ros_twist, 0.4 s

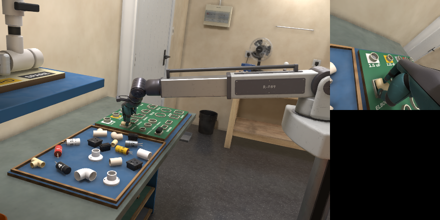R 823 -186 854, -1 -2 -100, 44 -90 1, 1, tips 15 31 122, 16 62 122, 7 33 70, -8 28 64, -17 32 56. Base. Camera 622 1097 1337, 1 -95 -30, -99 -5 11

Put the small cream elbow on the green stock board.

twist: {linear: {x: 0.001, y: 0.000, z: 0.000}, angular: {x: 0.00, y: 0.00, z: 0.02}}
gripper: {position: 0.003}
thumb: {thumb_x: -0.005, thumb_y: -0.036, thumb_z: 0.011}
index: {index_x: -0.005, index_y: 0.029, index_z: 0.006}
middle: {middle_x: 0.000, middle_y: 0.000, middle_z: 0.000}
ring: {ring_x: -0.002, ring_y: 0.000, ring_z: 0.002}
little: {little_x: -0.001, little_y: 0.000, little_z: -0.004}
cmd_vel: {linear: {x: 0.000, y: 0.000}, angular: {z: 0.000}}
